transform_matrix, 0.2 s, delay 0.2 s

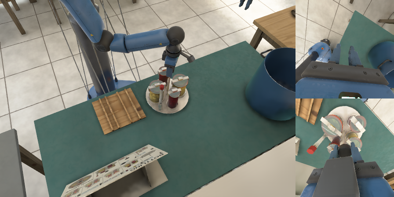R 462 -20 216, -1 1 -100, -27 96 1, 38. L 589 568 307, 0 0 -100, 97 -25 0, 28. Base. Camera 765 -653 1013, -32 45 -83, 82 57 0
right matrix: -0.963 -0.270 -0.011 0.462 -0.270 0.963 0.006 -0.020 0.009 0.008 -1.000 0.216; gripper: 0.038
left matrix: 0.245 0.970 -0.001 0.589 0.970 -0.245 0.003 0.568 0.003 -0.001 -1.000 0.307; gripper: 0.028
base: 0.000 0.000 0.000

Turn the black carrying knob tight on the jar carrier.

right matrix: -0.978 0.208 -0.005 0.463 0.208 0.978 0.006 -0.020 0.006 0.004 -1.000 0.216; gripper: 0.001
left matrix: 0.245 0.970 -0.001 0.589 0.970 -0.245 0.004 0.567 0.003 -0.002 -1.000 0.307
